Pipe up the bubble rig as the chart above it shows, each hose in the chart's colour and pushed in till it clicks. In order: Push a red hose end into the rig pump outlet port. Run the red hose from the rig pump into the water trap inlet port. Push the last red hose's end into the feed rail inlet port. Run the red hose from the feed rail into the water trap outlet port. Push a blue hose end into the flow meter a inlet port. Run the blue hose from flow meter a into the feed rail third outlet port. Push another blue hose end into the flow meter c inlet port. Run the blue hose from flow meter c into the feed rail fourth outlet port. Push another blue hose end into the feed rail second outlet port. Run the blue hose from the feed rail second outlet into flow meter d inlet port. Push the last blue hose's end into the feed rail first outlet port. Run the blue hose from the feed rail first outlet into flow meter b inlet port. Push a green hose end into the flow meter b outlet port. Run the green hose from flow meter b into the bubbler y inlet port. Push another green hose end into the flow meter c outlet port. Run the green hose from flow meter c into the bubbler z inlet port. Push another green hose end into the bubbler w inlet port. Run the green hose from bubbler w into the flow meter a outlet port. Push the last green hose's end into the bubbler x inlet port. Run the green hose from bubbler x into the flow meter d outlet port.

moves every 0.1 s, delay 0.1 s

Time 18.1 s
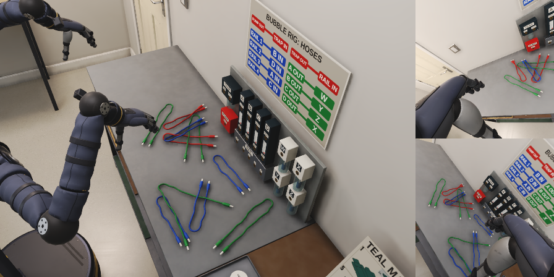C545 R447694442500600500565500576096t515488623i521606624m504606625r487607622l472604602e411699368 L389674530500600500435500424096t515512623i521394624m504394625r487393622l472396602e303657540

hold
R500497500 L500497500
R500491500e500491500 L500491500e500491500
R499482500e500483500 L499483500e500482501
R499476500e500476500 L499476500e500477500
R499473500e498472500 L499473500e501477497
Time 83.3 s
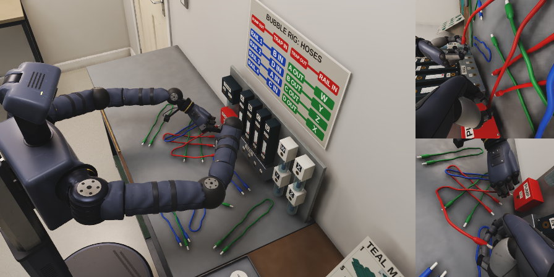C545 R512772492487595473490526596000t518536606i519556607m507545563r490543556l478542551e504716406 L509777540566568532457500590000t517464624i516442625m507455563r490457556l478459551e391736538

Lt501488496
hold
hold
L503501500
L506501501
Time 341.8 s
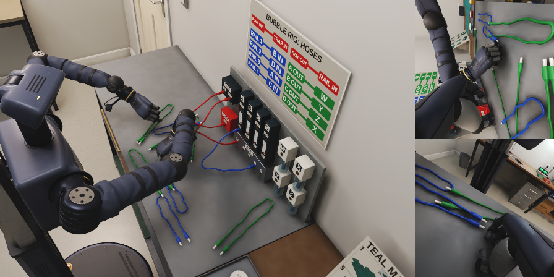C545 R462790495507599486410500457009t517530607i518564608m507543574r490540566l479539560e475729440 L449760538566568532457500590012t515472624i515434625m507456574r490460566l479461559e333706557

hold
Rt500501500i500499500
Rt500505500i501495500
R500501500
Ri500495500
Rt500502500i500495500
Rt500502500i500495500
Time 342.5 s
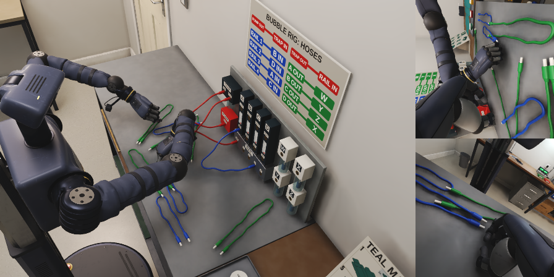C545 R462790495507599486410500457002t518534606i518558608m507543574r490540566l479539560e475729440 L449760538566568532457500590012t515472624i515434625m507456574r490460566l479461559e333706557

Rt500502500i501495500
Rt500502500i501496500
Rt500503500
Rt500503500
Rt500504500
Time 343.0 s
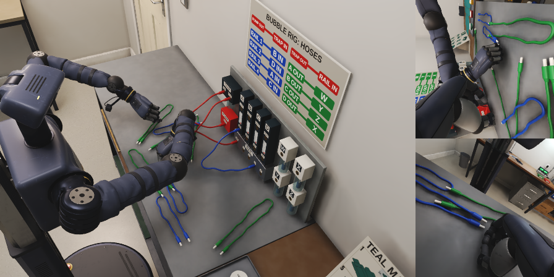C545 R462790495507599486410500457000t518538606i520552608m507543574r490540566l479539560e475729440 L449760538566568532457500590012t515472624i515434625m507456574r490460566l479461559e333706557

Rt500504500
Rt500504500
Rt500501499i500498499l500500499
Rt501503498i501495497m500500498r500501498l500500498
Rt501505497i501493496m500500497r500500497l501500497
Rm500500497
Rm500500497r500500497l501501497
Rm500500497r500500497
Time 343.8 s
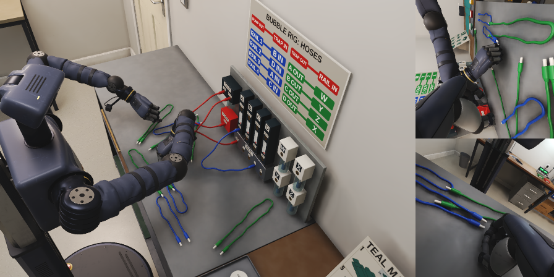C545 R462790495507599486410500457000t518540606i520551607m507544571r491540563l479539557e475729440 L449760538566568532457500590012t515472624i515434625m507456574r490460566l479461559e333706557

Rm500500497r500500497l500500498
Rm500500497r500500497l500500498
Rm500500497l500500498
Rm500500497r499501497l500501498
R500496500m500500497l500501498
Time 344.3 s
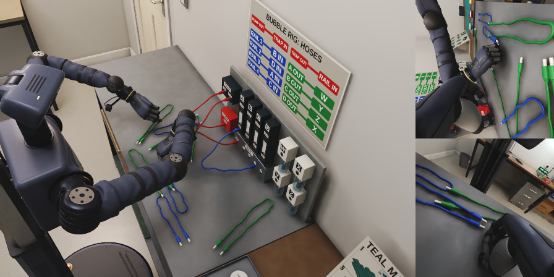C545 R462790495507599486410500457000t517540606i519551607m507544566r491540559l479540553e475729440 L449760538566568532457500590012t515472624i515434625m507456574r490460566l479461559e333706557

R500490500t500503499i500497499m500500497r500501498l500501498e504491498
R500484500t500501499i500499499m500501500r500502500l500501500
R500482499m500501502r500501502l500500501
R500486499m500500503l500499502
Rm500500503r500499502l501499502
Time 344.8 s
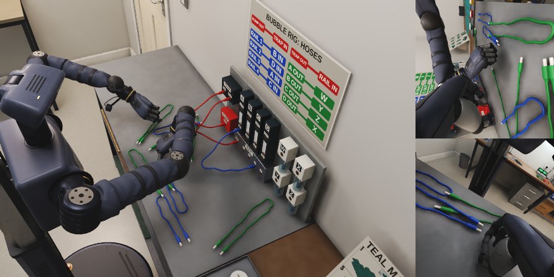C545 R462784495507599486410500457000t517540606i519551608m507544564r490542557l478541552e477725440 L449760538566568532457500590012t515472624i515434625m507456574r490460566l479461559e333706557

hold
Rr500500501
R500499500m499500501l500500501
R500494500t501500500i500500499m499500502r500500501
R500485500t500494501i499507500r500499503l500499502
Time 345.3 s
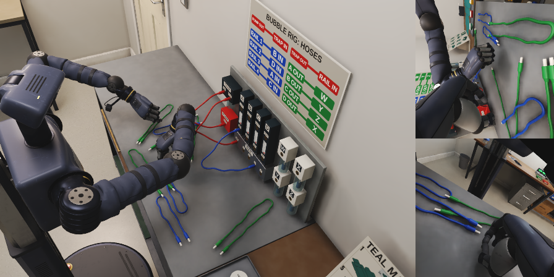C545 R462782495507599486410500457000t517540606i519551607m506544567r490541560l479540554e477725440 L449760538566568532457500590012t515472624i515434625m507456574r490460566l479461559e333706557

R500482500t500489501i499513501m500500502r500499505l500499504
R500484500t500489502i499513501m500500502r500499505l500499504e504487498
R500490500t500493500i499508500m500500502r500500502l501499502
R500495500t500498499m500499505r500500501l501500502
hold
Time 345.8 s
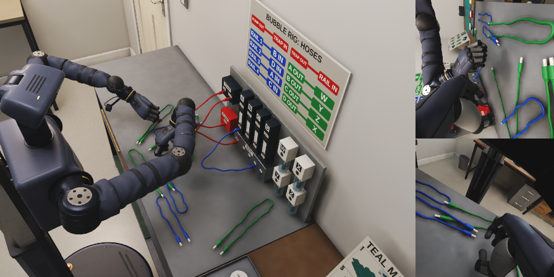C545 R462775495507599486410500457012t517528607i518566608m506544572r490540565l479539559e479720439 L449760538566568532457500590012t515472624i515434625m507456574r490460566l479461559e333706557

hold
R500501500i500499500
R497504506
R495508511
R494508512
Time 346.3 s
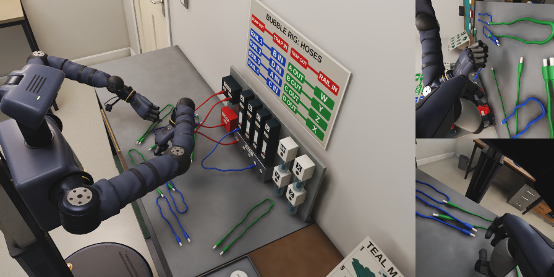C545 R462776497507599486410500457012t517528606i518566608m506543575r490540566l479539560e478720440 L449760538566568532457500590012t515472624i515434625m507456574r490460566l479461559e333706557

R495507509
R497503505
R500501501
hold
hold
